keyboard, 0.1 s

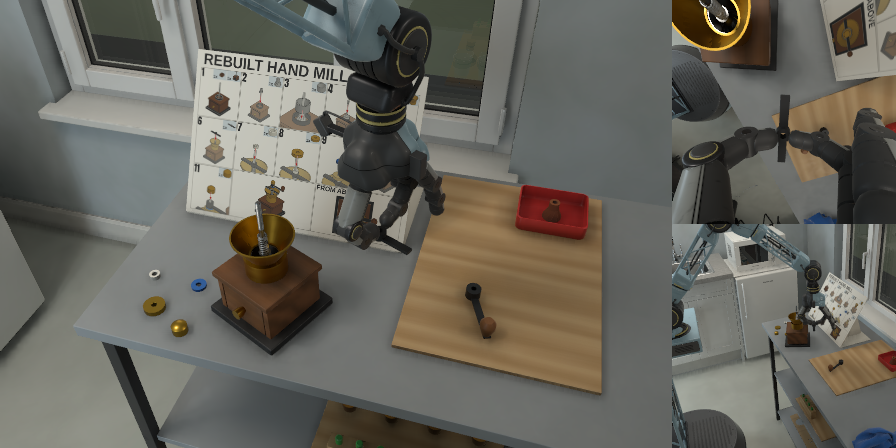R 44 581 648, 1 100 1, 66 -1 75, 12, tips 0 -20 158, 30 103 173, 0 16 160, -30 95 176. Base. Camera 769, -2 66 75, 100 3 0

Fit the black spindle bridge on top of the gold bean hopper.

> a21 r11 w4 x12
